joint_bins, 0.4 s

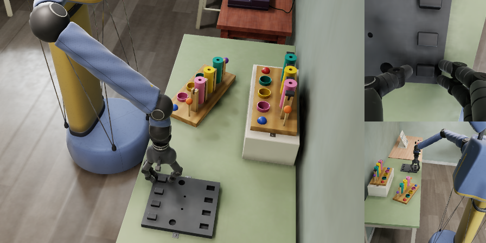R joints 85 70 -123 77 -52 6 -86, 641 -770 41, 0 0 -100, -99 -11 0, 45, tips 0 -34 176, 15 33 178, -15 33 178. Torso joints 873. Base. Camera 999 -1730 1353, -20 68 -70, 96 28 1

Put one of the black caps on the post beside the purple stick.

128 128 128 128 128 128 128 61 128 131 128 128 125 128 128 125 128 128 128 128 128
